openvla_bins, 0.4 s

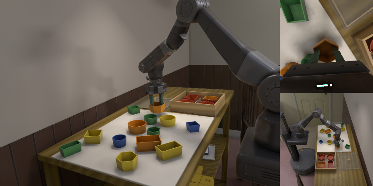R 93 69 1194, 6 97 24, 88 -17 45, 47. Base. Camera 1243, -6 -97 -24

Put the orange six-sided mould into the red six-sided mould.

171 93 126 128 128 128 114 128 128 128
